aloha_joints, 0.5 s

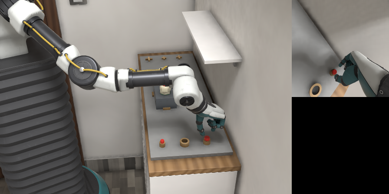R joints 30 49 52 59 -60 -33, 488 -628 73, 1 0 -100, 100 1 1, 16, tips 15 25 124, 16 69 126, 6 43 74, -10 40 66, -21 39 59. Torso joints 440. Base. Camera -85 -1355 796, 36 76 -54, 89 -45 -3
[0.532, 0.848, 0.909, 1.038, -1.049, -0.579, 0.17, 0.015, 0.025, 0.124, 0.016, 0.069, 0.126, 0.006, 0.043, 0.074, -0.010, 0.040, 0.066, -0.021, 0.039, 0.059, 0.440, 0.000, 0.000, 0.000]

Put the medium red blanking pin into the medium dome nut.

[0.527, 0.847, 0.916, 1.032, -1.045, -0.573, 0.17, 0.015, 0.025, 0.125, 0.016, 0.069, 0.126, 0.006, 0.043, 0.074, -0.010, 0.040, 0.067, -0.021, 0.040, 0.059, 0.440, 0.000, 0.000, 0.000]
